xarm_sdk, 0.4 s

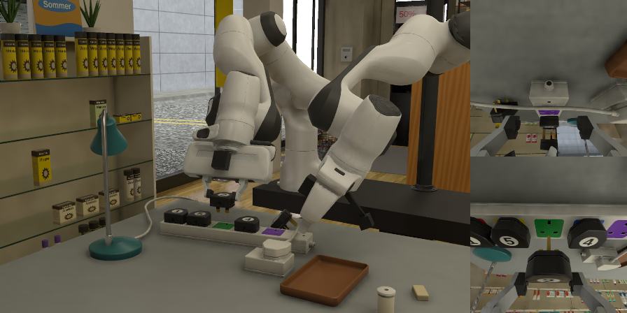R 790 -148 105, 45 11 -89, -25 97 -1, 49. L 736 36 64, 12 -48 -87, 97 24 0, 70. Camera 1699 544 402, -80 -58 -18, -59 81 0
right.set_servo_cartesian([790.0, -148.3, 105.3, -179.4, 27.5, -165.3])
right.set_gripper_position(522)
left.set_servo_cartesian([735.7, 35.7, 64.0, -179.7, 29.9, 104.0])
left.set_gripper_position(742)

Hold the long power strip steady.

right.set_servo_cartesian([790.2, -147.8, 91.4, -179.5, 27.5, -165.5])
right.set_gripper_position(416)
left.set_servo_cartesian([738.1, 27.5, 32.9, -180.0, 30.0, 103.9])
